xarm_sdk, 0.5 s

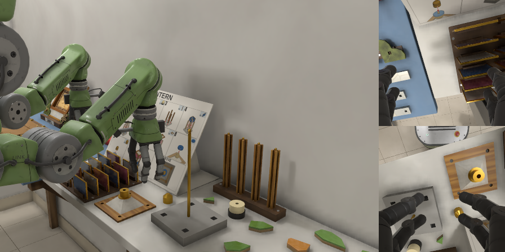R 432 -6 136, 0 0 -100, 0 100 0, 50, tips 18 -33 147, 18 33 147, -18 33 147, -18 -33 147. L 362 403 135, 0 0 -100, 0 -100 0, 126, tips 18 74 147, 18 -74 147, -18 -74 147, -18 74 147. Base. Camera 86 -884 561, 45 84 -30, 88 -47 1
right.set_servo_cartesian([432.2, -6.3, 136.1, -179.8, -0.2, 180.0])
right.set_gripper_position(334)
right.move_thumb(18.4, -32.8, 146.8)
right.move_index(18.4, 32.8, 146.8)
right.move_middle(-18.4, 32.8, 146.8)
right.move_ring(-18.4, -32.8, 146.8)
left.set_servo_cartesian([361.5, 403.4, 135.2, 179.8, 0.2, 0.0])
left.set_gripper_position(850)
left.move_thumb(18.4, 74.0, 146.6)
left.move_index(18.4, -74.1, 146.5)
left.move_middle(-18.4, -74.1, 146.5)
left.move_ring(-18.4, 74.1, 146.5)
base.move(0.0, 0.0, 0.0)

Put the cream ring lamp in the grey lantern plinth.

right.set_servo_cartesian([431.1, -7.7, 136.6, -180.0, -0.1, 180.0])
right.set_gripper_position(336)
right.move_index(18.4, 33.2, 146.8)
right.move_middle(-18.4, 33.2, 146.8)
right.move_ring(-18.4, -33.2, 146.8)
left.set_servo_cartesian([360.5, 402.0, 136.4, 180.0, 0.0, 0.0])
base.move(53.4, 43.7, 0.0)
